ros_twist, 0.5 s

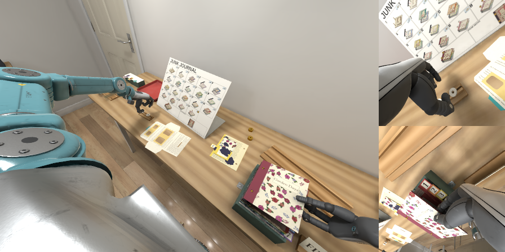R 422 -115 129, 2 98 -18, -7 -18 -98, 0, tips 15 39 124, 21 51 126, 4 53 125. L 439 630 59, 0 0 -100, -100 -7 0, 20, tips 17 -22 106, 17 -72 107, 6 -43 74. Base. Head 40 46. Camera 136 52 549, 53 45 -72, 64 -76 0

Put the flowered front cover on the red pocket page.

right_twist: {linear: {x: 0.001, y: -0.002, z: 0.000}, angular: {x: 0.00, y: 0.00, z: 0.02}}
right_gripper: {position: 0.000}
right_thumb: {thumb_x: 0.000, thumb_y: 0.000, thumb_z: 0.000}
right_index: {index_x: 0.000, index_y: 0.000, index_z: 0.000}
right_middle: {middle_x: 0.000, middle_y: 0.000, middle_z: 0.000}
left_twist: {linear: {x: 0.001, y: -0.002, z: -0.052}, angular: {x: 0.00, y: 0.00, z: 0.00}}
left_gripper: {position: 0.020}
left_thumb: {thumb_x: 0.000, thumb_y: 0.000, thumb_z: 0.000}
left_index: {index_x: 0.000, index_y: 0.000, index_z: 0.000}
left_middle: {middle_x: 0.000, middle_y: 0.000, middle_z: 0.000}
cmd_vel: {linear: {x: 0.000, y: 0.000}, angular: {z: 0.000}}
head: {pan: 0.00, tilt: 0.00}
